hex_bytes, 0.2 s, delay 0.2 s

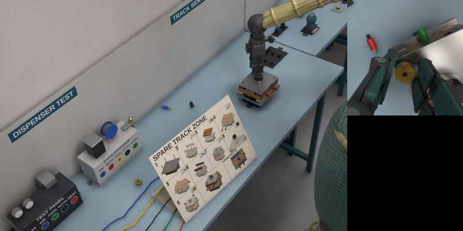R 243 1311 1590, 0 100 0, 11 0 -99, 32. Base. Camera 1440, -8 70 71, 99 11 0

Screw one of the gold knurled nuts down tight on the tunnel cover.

7FF7FE8048038032DBB5E800800800
